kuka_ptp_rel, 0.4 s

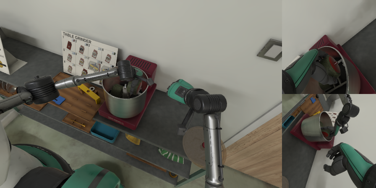R joints 20 63 9 118 81 -77 -53, 475 -329 359, 53 -22 -82, 37 93 -1, 26, tips 15 26 124, 21 67 125, 4 67 125, -13 68 122, -27 70 109. L joints 71 -3 -64 73 26 -90 57, 555 -114 252, 2 5 -100, -100 6 -1, 78, tips 15 -2 125, 21 -96 127, 4 -95 126, -13 -95 121, -28 -94 107. Torso joints 335. Base. Camera 68 -275 833, 60 16 -78, 34 -94 8

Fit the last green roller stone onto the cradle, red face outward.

R: PTP_REL {A1 -0.18, A2 -0.10, A3 -0.09, A4 -0.04, A5 -0.15, A6 0.14, A7 -0.09}
R: GRIP(26.0)
L: PTP_REL {A1 0.72, A2 1.10, A3 -6.16, A4 -2.34, A5 3.82, A6 5.02, A7 5.78}
L: GRIP(63.0)
SET_torso({t1 1.3})
